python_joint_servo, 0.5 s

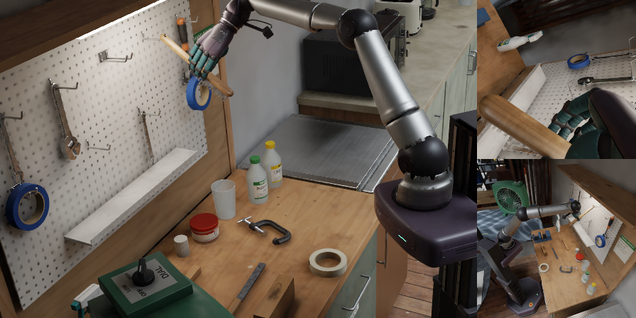R joints 76 42 27 43 26 80 -117, 452 -508 598, 38 -37 -85, 68 73 -2, 24, tips 15 26 124, 22 65 125, 5 65 125, -12 63 121, -28 63 109. Torso joints 941. Camera 785 1158 1213, -21 -86 -47, -96 28 -9
arm.servo_j([1.321, 0.733, 0.467, 0.758, 0.446, 1.399, -2.043])
arm.gripper.move(0.024)
arm.move_thumb(0.015, 0.026, 0.124)
arm.move_index(0.022, 0.065, 0.125)
arm.move_middle(0.005, 0.065, 0.125)
arm.move_ring(-0.012, 0.063, 0.121)
arm.move_little(-0.028, 0.063, 0.109)
torso.move(0.941)

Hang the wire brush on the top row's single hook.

arm.servo_j([1.429, 0.704, 0.562, 1.025, 0.562, 1.061, -2.365])
arm.gripper.move(0.009)
arm.move_thumb(0.018, 0.066, 0.106)
arm.move_index(0.020, 0.043, 0.116)
arm.move_middle(0.005, 0.053, 0.120)
arm.move_ring(-0.012, 0.057, 0.119)
